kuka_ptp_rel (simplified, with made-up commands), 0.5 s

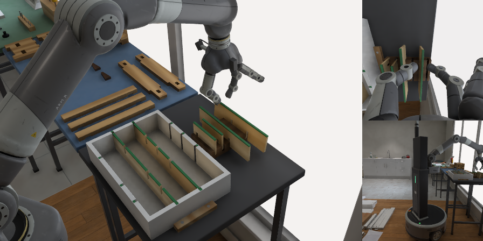R joints 24 46 5 66 -26 75 -7, 719 -255 110, 6 -4 -100, 84 -53 8, 22, tips 0 -24 175, 30 125 157, 0 22 178, -30 125 157. Torso joints 653. Base. Camera -211 -563 800, 70 34 -62, 39 -92 -6

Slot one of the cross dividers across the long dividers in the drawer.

PTP_REL {A1 1.02, A2 0.82, A3 1.79, A4 0.81, A5 -1.02, A6 -1.81, A7 1.57}
GRIP(15.5)
SET_thumb({thumb_x 0.0, thumb_y 3.7, thumb_z 0.0})
SET_middle({middle_x 0.0, middle_y -4.1, middle_z 0.0})
